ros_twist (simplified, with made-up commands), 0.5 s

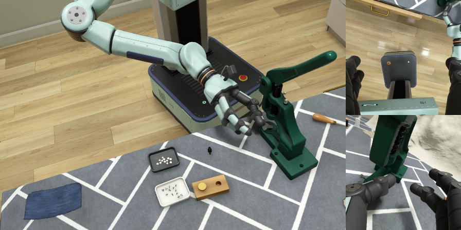R 704 -356 70, 97 4 -23, 13 -92 37, 45, tips 0 -25 177, 15 59 185, -15 24 178. L 525 -86 380, 0 0 -100, 0 -100 0, 152, tips 0 92 177, 15 -91 178, -15 -91 178. Camera 1074 -784 811, -56 28 -78, 57 81 -11

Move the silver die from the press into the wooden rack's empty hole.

right_twist: {linear: {x: -0.002, y: 0.001, z: -0.004}, angular: {x: 0.01, y: 0.03, z: 0.64}}
right_gripper: {position: 0.042}
right_thumb: {thumb_x: 0.000, thumb_y: 0.000, thumb_z: 0.000}
right_index: {index_x: 0.000, index_y: -0.009, index_z: -0.002}
right_middle: {middle_x: 0.000, middle_y: 0.000, middle_z: 0.000}
left_twist: {linear: {x: 0.000, y: 0.000, z: 0.000}, angular: {x: 0.00, y: 0.00, z: 0.00}}
left_gripper: {position: 0.152}
left_thumb: {thumb_x: 0.000, thumb_y: 0.000, thumb_z: 0.000}
left_index: {index_x: 0.000, index_y: 0.000, index_z: 0.000}
left_middle: {middle_x: 0.000, middle_y: 0.000, middle_z: 0.000}
